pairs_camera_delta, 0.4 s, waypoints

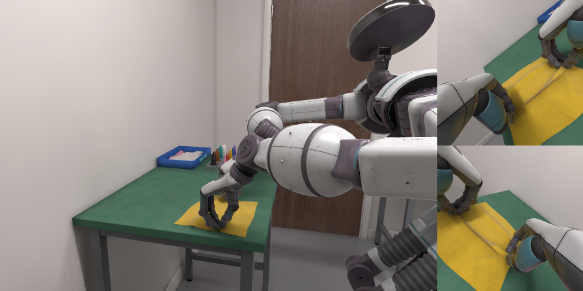R 52 180 1022, 0 98 21, -100 -1 7, 0, tips 23 56 150, 30 77 153, 5 67 153. L 0 222 831, -1 98 21, 91 9 -40, 0, tips 23 -48 149, 29 -65 151, 6 -60 152. Base. Camera 413, 0 -98 -21

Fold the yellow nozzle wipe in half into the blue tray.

R: position x=+0 y=+1 z=+0 rotation rx=+0.0 ry=+0.1 rz=-0.1 thumb thumb_x=+1 thumb_y=+15 thumb_z=-6 index index_x=+0 index_y=-8 index_z=-2 middle middle_x=+1 middle_y=-7 middle_z=-3 | L: position x=+0 y=+1 z=+0 thumb thumb_x=+1 thumb_y=-11 thumb_z=-3 index index_x=+0 index_y=+10 index_z=-3 middle middle_x=+0 middle_y=+8 middle_z=-1 | base forward=+0 left=+0 turn_left=+0.0
